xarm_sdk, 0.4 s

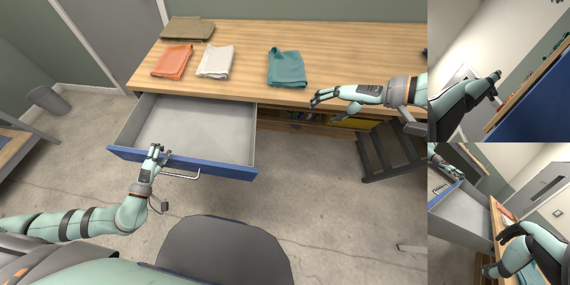R 524 -217 908, 11 22 -97, 44 86 25, 52, tips 13 7 105, 18 71 105, 3 71 105. L 366 255 782, 83 1 -56, -56 2 -83, 0, tips 54 -80 67, 19 -68 88, 4 -71 93. Base. Head 12 46. Camera 204 16 1232, 47 14 -87, 19 -98 -5
right.set_servo_cartesian([524.2, -217.4, 907.7, 165.6, -0.1, 153.2])
right.set_gripper_position(545)
right.move_thumb(12.7, 7.1, 104.5)
right.move_index(17.7, 71.4, 105.4)
right.move_middle(3.1, 71.4, 105.1)
left.set_servo_cartesian([366.5, 254.7, 782.5, -124.3, 1.3, -90.0])
left.set_gripper_position(0)
left.move_thumb(54.3, -79.8, 67.3)
left.move_index(19.1, -67.8, 87.7)
left.move_middle(4.2, -70.5, 93.2)
base.move(0.0, 0.0, 0.0)
head.move(11.5, 45.8)

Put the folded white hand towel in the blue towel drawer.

right.set_servo_cartesian([524.3, -217.4, 906.7, 165.6, -0.2, 153.2])
right.set_gripper_position(548)
right.move_thumb(12.8, 6.8, 104.5)
right.move_index(17.7, 71.6, 105.4)
right.move_middle(3.2, 71.5, 105.1)
left.set_servo_cartesian([429.3, 255.5, 799.1, -128.0, 1.6, -90.1])
left.move_thumb(54.3, -79.8, 67.6)
left.move_index(19.0, -67.2, 87.5)
left.move_middle(4.2, -70.2, 93.2)
base.move(-0.1, -0.1, 0.0)
